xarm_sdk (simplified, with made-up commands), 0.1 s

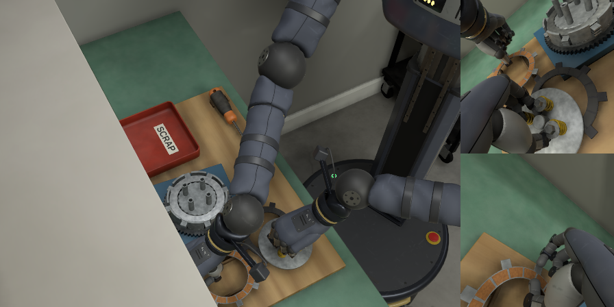R 705 -116 26, 0 0 -100, 90 -43 0, 9, tips 17 29 107, 18 63 108, 6 44 65, -10 41 59, -22 41 53. L 515 -37 41, -5 -8 -100, -86 51 0, 13, tips 15 -27 124, 15 -65 125, 7 -44 68, -10 -41 60, -22 -40 54. Base. Camera 999 203 1117, -44 -36 -82, -63 78 0
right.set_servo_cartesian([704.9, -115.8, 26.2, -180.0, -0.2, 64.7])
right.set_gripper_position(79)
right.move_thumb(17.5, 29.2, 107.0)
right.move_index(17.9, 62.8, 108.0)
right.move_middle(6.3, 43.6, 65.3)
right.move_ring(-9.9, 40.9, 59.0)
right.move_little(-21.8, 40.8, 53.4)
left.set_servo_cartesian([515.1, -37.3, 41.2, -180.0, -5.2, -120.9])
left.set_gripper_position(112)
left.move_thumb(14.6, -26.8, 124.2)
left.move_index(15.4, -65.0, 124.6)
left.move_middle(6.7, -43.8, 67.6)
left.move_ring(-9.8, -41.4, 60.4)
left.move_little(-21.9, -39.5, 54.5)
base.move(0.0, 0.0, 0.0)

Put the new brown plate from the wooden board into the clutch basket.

right.set_servo_cartesian([705.7, -117.1, 52.3, -180.0, -0.1, 64.7])
right.set_gripper_position(0)
right.move_thumb(17.4, 31.7, 105.3)
right.move_index(18.0, 57.7, 106.4)
right.move_middle(6.3, 43.6, 65.2)
right.move_ring(-10.0, 41.1, 58.8)
right.move_little(-21.4, 40.8, 53.3)
left.set_servo_cartesian([514.9, -37.5, 41.0, -180.0, -5.1, -120.9])
left.set_gripper_position(117)
left.move_thumb(14.7, -26.7, 124.2)
left.move_index(15.3, -66.1, 124.3)
left.move_ring(-9.8, -41.9, 59.8)
left.move_little(-21.6, -39.5, 54.4)
base.move(0.1, -0.1, 0.0)
